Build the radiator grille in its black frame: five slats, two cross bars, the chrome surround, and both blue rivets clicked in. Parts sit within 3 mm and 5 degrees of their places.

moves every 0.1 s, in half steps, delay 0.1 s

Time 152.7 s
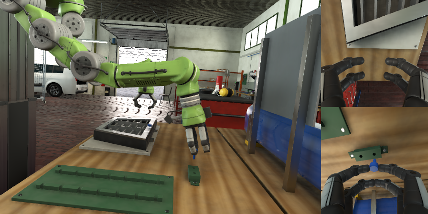C507 R534552422530595493522500598014t518484630i518514630m482506629r482494629e439493443 L479545595498600500400498507042t518529630i518471631m482471631r482529631e411503567

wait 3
R496496503
hold
R497498501
hold
hold
R497492501
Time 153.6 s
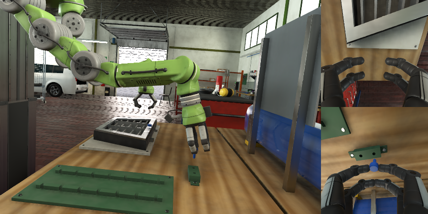C507 R534552422530595493522500598014t518484630i518514630m482506629r482494629e439493443 L479545595498600500400498507042t518529630i518471631m482471631r482529631e411503567

R496482500
R493472505
R486468513500498500500
R467476537500494500500
R447488558498492499500
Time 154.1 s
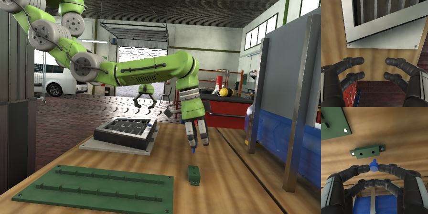C507 R532546424531595494521500598014t518484630i518514630m482506629r482494629e436497445 L479545595498600500400498507042t518529630i518471631m482471631r482529631e411503567

R434498574498490499500
R429498583499488502500
R428500584499488502500
R428502584499488502500
R427502583499488502500
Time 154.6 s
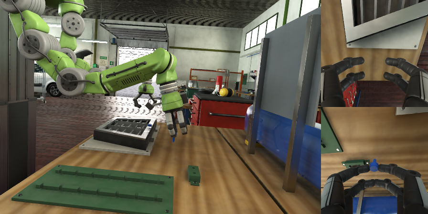C507 R515545445532595495511501599014t518484630i518514630m482506629r482494629e420510454 L479545595498600500400498507042t518529630i518471631m482471631r482529631e411503567

R427500583499488502500
R428500584499488502500
R428502584500488500500
R428502584500488500500
R427502583499488502500
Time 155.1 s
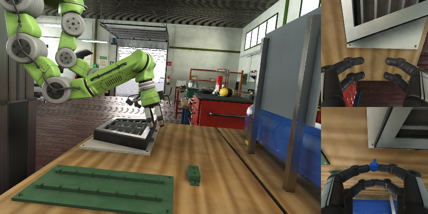C507 R496545468533594497500503600014t518484630i518514630m482506629r482494629e403517461 L479545595498600500400498507042t518529630i518471631m482471631r482529631e411503567

R426500585499488502500
R427500583499488502500
R428500584499486502500
R428500584499486502500
R427500583500488500500
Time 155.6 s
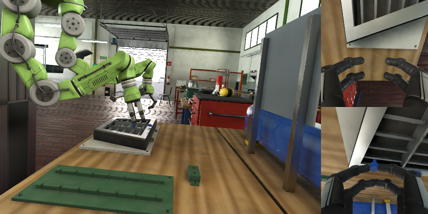C507 R477545491533595500488505599014t518484630i518514630m482506629r482494629e391520465 L479545595498600500400498507042t518529630i518471631m482471631r482529631e411503567

R428500582500488500500
R429502583501488503500
R430500581501488503500
R433500576500488500500
R439500569500490500500
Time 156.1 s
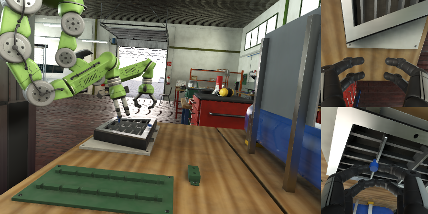C507 R458545514533595502478506597014t518484630i518514630m482506629r482494629e385520467 L479545595498600500400498507042t518529630i518471631m482471631r482529631e411503567

R449500559499492502500
R459500548501492503500
R468500535502494501500
R476502524502496501500
R485508512
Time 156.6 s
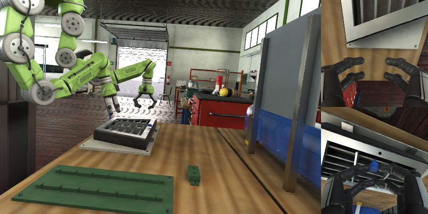C507 R447545528532595503472506596014t518484630i518514630m482506629r482494629e384520470 L479545595498600500400498507042t518529630i518471631m482471631r482529631e411503567

R490514506500498500500
R495512502
R498506499
hold
hold
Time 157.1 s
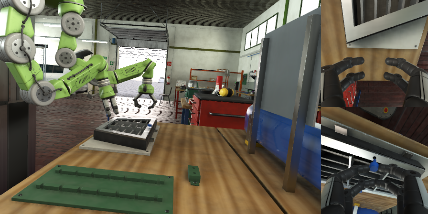C507 R445548529532595504470506595014t518484630i518514630m482506629r482494629e384521470 L479545595498600500400498507042t518529630i518471631m482471631r482529631e411503567

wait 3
R499500497
hold
R497500496
Re503510506
hold
hold
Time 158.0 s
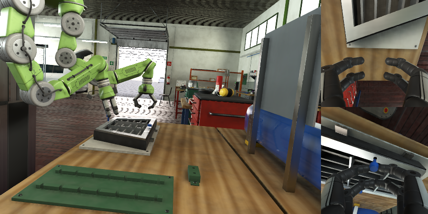C507 R445548529532595504470506595014t518484630i518514630m482506629r482494629e384521470 L479545595498600500400498507042t518529630i518471631m482471631r482529631e411503567

R498502499
R498504499
R499508497
R499510497
R498510499
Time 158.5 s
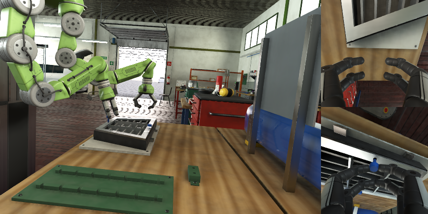C507 R445550529532595504470506595014t518484630i518514630m482506629r482494629e383522469 L479545595498600500400498507042t518529630i518471631m482471631r482529631e411503567

R498512499
R498516499
R496514498
R497510496
R497508496
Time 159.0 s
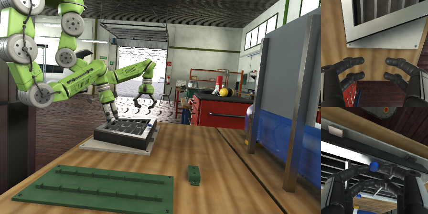C507 R445554529532595504470506595014t518484630i518514630m482506629r482494629e383522468 L479545595498600500400498507042t518529630i518471631m482471631r482529631e411503567

hold
R498500499
hold
hold
Rt500506497i500489495m500492495r500508495
Rt500502499i500496499m500497499r500503499
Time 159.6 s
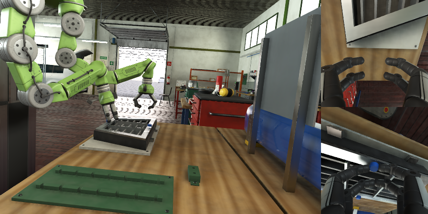C507 R445555529532595504470506595014t518484630i518514630m482506629r482494629e383522468 L479545595498600500400498507042t518529630i518471631m482471631r482529631e411503567

Rt500499500i500501500m500501500r500499500
R496494498t500499500
R497492496t500498500i500502500m500502500r500498500
R499492497t500498500m500502500r500498500
R498494499t500495500i500505499m500507500r500493500
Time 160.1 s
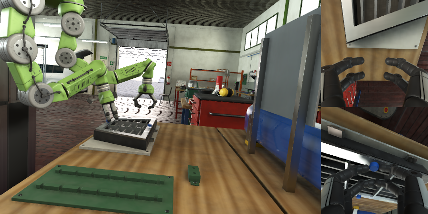C507 R445554529532595504470506595019t518482631i518517631m482508630r482492630e383522468 L479545595498600500400498507042t518529630i518471631m482471631r482529631e411503567

Ri500505499m500511500r500489500
Rt500499500i500503500
Rt500502500i500499501r500494501
Rt500507500m500497501r500503501
Rt500508500i500495500
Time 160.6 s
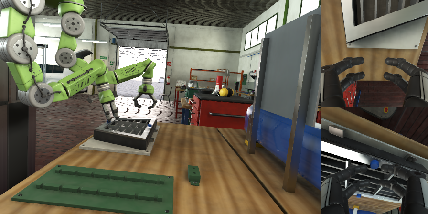C507 R445553529532595504470506595024t518480631i518520631m482518630r482482630e383522469 L479545595498600500400498507042t518529630i518471631m482471631r482529631e411503567

R497502496i500495500r500505500
Rt500504500i500495500m500495500r500505500
R498500499t500498500i500498500m500495500r500505500
Ri500500499m500495500r500505500
Rm500495500r500505500
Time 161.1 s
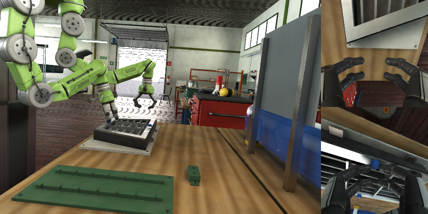C507 R445553529532595504470506595015t518485631i518516631m482511631r482489631e383522468 L479545595498600500400498507042t518529630i518471631m482471631r482529631e411503567

Rm500495500r500505500
Rt500504498i500495498m500495497r500505497
Rt500506498i500493497m500494496r500506496
Ri500494498m500496497r500504497
Ri500493497m500495497r500505497
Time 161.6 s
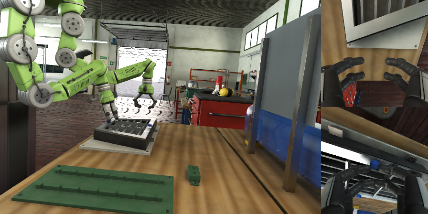C507 R445553529532595504470506595014t518485630i518515630m482506630r482494630e383522468 L479545595498600500400498507042t518529630i518471631m482471631r482529631e411503567

Rt500505498i500492497
R498506499t500506497i500491496m500493496r500507496
R498512499t500507497i500490496
R497518496i500489496m500492496r500508496
R497522496t501508496i500489495m500491495r500509495
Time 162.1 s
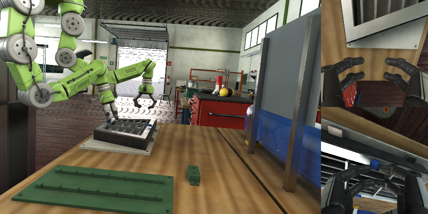C507 R445554529532595504470506595014t518485630i518515630m482506630r482494630e383522468 L479545595498600500400498507042t518529630i518471631m482471631r482529631e411503567

R497524496i500488495m500490494r500510494
R497524496t500509496i500487495
R496516495t500510497i500486495m500489493r500511493
R495508497t500511497m500488493r500512493
R495500497i500485494m500487492r500513492
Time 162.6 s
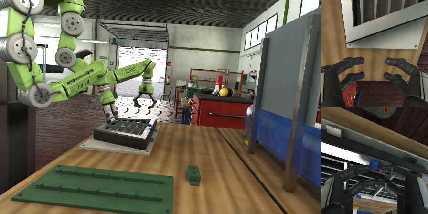C507 R446554529532595504470506595014t518485629i518515629m482506630r482494630e383522469 L479545595498600500400498507042t518529630i518471631m482471631r482529631e411503567

R495494497t500512495i500484492
R496492498i500483491m500486491r500514491
R496490498t500512493i500481489m500485490r500515490
R496490498
Rt500514491i500479487m500482489r500517489
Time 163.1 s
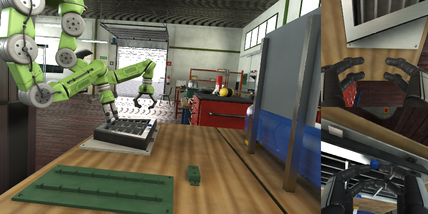C507 R445553529532595504470506595013t519486632i518515632m482506630r482494630e383522468 L479545595498600500400498507042t518529630i518471631m482471631r482529631e411503567

Rt500515490i500478486m500482488r500518488
Rt500516489i500477485m500481487r500519487
Rt500512492i500482489m500485490r500515490
R498492499t500504497i500493496m500494497r500506497
Rt500499500i500501500m500501500r500499500
Rt500498500
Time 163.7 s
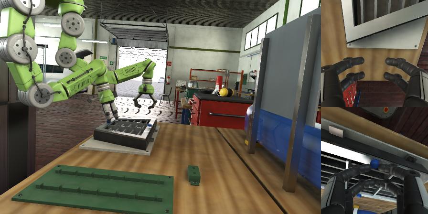C507 R445553529532595504470506595013t519486633i518515632m482506631r482494630e383522469 L479545595498600500400498507042t518529630i518471631m482471631r482529631e411503567

R496496498t500497500i500503500m500502500r500498500
R497492496t500495499i500506499m500509499r500491499
R499484497t500492499i500510499m500514500r500486500
R499468497t500488499i500514499m500518500r500482500
R503454495t500488499i500514502m500517500r500483500
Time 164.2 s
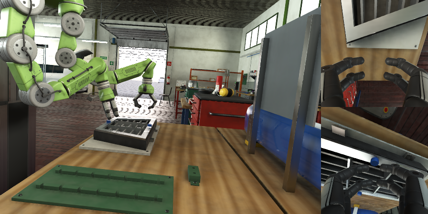C507 R445549529532595504470506595028t519478632i518523631m482517630r482483630e384521470 L479545595498600500400498507042t518529630i518471631m482471631r482529631e411503567

R518452482i500508500r500489500
R539462469t500497500i500502499m500506500r500494500
R561478449i500499498e524498501
R577492432e527500496
R579498424e527502492 Le502498501
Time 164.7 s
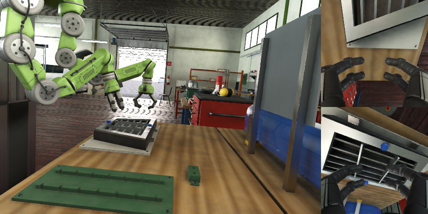C507 R456540521532595504470506595046t519469631i518531631m482530630r482469630e389520471 L479545595498600500400498507042t518529630i518471631m482471631r482529631e411503567

R575498422
R565498419
R557498417
R550498418
R543498414
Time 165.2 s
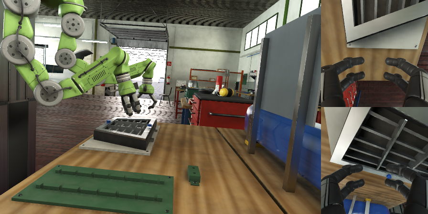C507 R475540499531595504470505595046t519469631i518531630m482531630r482469630e395519467 L479545595498600500400498507042t518529630i518471631m482471631r482529631e411503567

R535498412498500499500
R529498411
R522498410
R514498408
R506500406
